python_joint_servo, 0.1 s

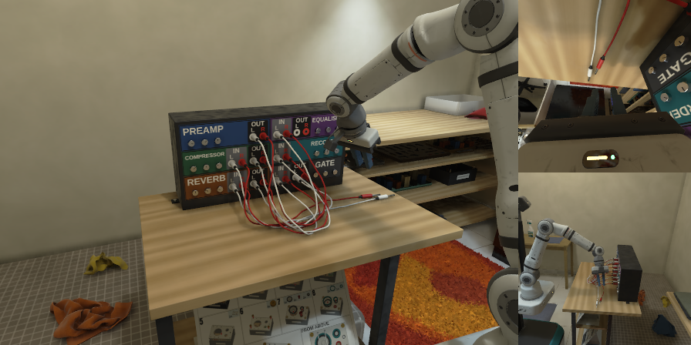R joints -7 15 104 -38 55 95, 614 -52 116, 22 -49 -85, 92 39 1, 21. Torso joints 300. Base. Camera -156 487 422, 90 -27 -35, -29 -96 -1
arm.servo_j([-0.117, 0.270, 1.816, -0.672, 0.967, 1.661])
arm.gripper.move(0.021)
torso.move(0.300)
base.move(0.000, 0.000, 0.000)

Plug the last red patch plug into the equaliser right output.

arm.servo_j([-0.102, 0.379, 1.781, -0.672, 1.031, 1.898])
